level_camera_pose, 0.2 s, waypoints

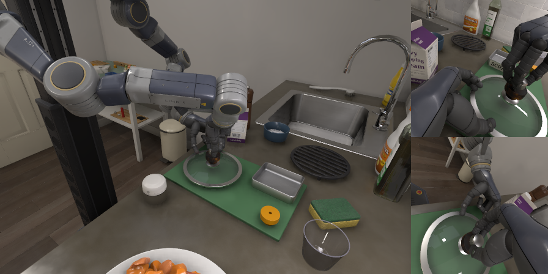R 27 372 555, -1 100 0, -10 0 100, 19, tips 14 28 124, 23 61 125, 6 63 125, -10 43 56, -22 42 51. L 16 423 627, 15 61 -78, -99 8 -13, 62, tips 18 -9 124, 23 -86 125, 9 -86 125, -10 -41 64, -21 -39 58. Base. Camera 461, 1 52 86, 100 -2 0
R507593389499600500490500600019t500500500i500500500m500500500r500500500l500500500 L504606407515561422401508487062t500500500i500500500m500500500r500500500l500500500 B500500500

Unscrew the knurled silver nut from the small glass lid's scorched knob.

R507593389499600500491500600004t501511497i499496499m500494498r500499500 L504608407515562423401507487063t497500500m497500501r500500499
